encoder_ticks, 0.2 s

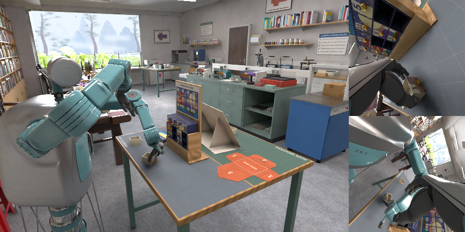R joints 133 44 -86 114 133 -63 -43, 370 -61 373, 32 12 -94, -35 94 0, 68, tips 15 5 125, 21 88 125, 4 88 126. L joints 102 5 -117 85 82 -106 124, 466 129 44, -34 25 -91, -59 -81 0, 63, tips 15 -8 125, 21 -87 126, 4 -86 126. Torso joints 283. Base. Camera 436 -971 628, 13 94 -30, 99 -15 -3
3561,2546,1065,3341,3561,1328,1559,68,15,5,125,21,88,125,4,88,126,3205,2110,721,3011,2984,846,3460,63,15,-8,125,21,-87,126,4,-86,126,283,0,0,2048

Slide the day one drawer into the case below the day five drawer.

3561,2547,1065,3341,3561,1328,1559,68,15,4,125,21,88,125,4,88,126,3185,2117,711,3023,2968,857,3478,60,15,-8,125,22,-85,126,4,-85,125,283,0,0,2048
